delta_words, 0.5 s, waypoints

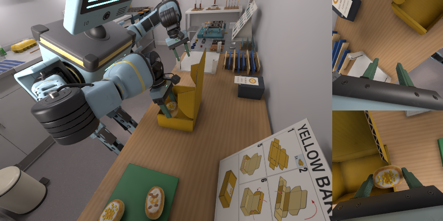R -15 419 479, 32 94 -12, -32 -2 -95, 76. L 64 349 835, 31 95 3, -94 31 -11, 50. Base. Camera 533, -6 67 74, 100 9 0

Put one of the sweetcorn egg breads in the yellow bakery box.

R right 56 down 2 away 122 tipright 1 close 1 L away 1 tipaway 0 B500500500
